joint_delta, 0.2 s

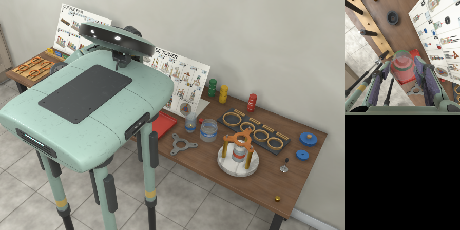R joints -109 109 66 124 -118 -98 99, 489 234 223, 0 1 -100, 87 -50 0, 56. Torso joints 606. Base. Camera -608 -697 1253, 63 40 -66, 55 -83 2

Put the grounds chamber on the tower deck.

R539523460551445517397494 T499
